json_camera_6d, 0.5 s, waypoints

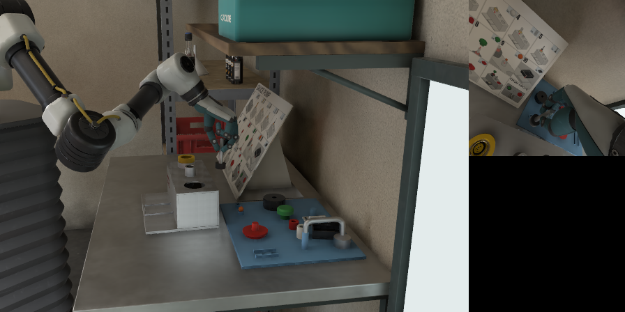R -35 -25 1273, 0 96 29, 99 -4 12, 1, tips 15 38 124, 24 56 125, 6 53 125, -10 40 59, -21 39 53. Base. Camera 517, 0 -96 -29
{"arm": {"position": [-0.035, -0.025, 1.273], "rotation": [-0.123, -0.286, 0.950, 0.992, -0.036, 0.118], "gripper": 0.001, "thumb": [0.015, 0.038, 0.124], "index": [0.024, 0.056, 0.125], "middle": [0.006, 0.053, 0.125], "ring": [-0.010, 0.040, 0.059], "little": [-0.021, 0.039, 0.053]}, "base": [0.000, 0.000, 0.000]}

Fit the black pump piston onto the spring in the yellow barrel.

{"arm": {"position": [-0.121, -0.075, 1.314], "rotation": [-0.387, -0.272, 0.881, 0.922, -0.107, 0.372], "gripper": 0.000, "thumb": [0.016, 0.046, 0.121], "index": [0.022, 0.049, 0.123], "middle": [0.006, 0.051, 0.123], "ring": [-0.011, 0.042, 0.057], "little": [-0.021, 0.040, 0.051]}, "base": [0.000, 0.000, 0.000]}
